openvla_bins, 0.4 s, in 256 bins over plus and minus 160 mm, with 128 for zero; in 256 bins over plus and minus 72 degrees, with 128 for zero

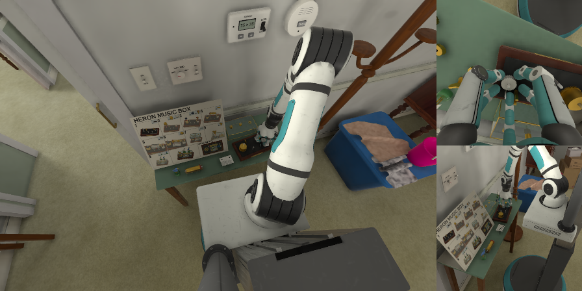R 272 -38 1003, 1 46 89, -95 -26 15, 38, tips 0 -27 147, 26 -9 147, 16 21 147, -15 22 146, -25 -8 147. Camera 915, 0 -47 -88

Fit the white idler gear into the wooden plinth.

129 122 118 128 128 128 65 128 128 128 128 128 128 128 128 128 127 129 128 128 128 128
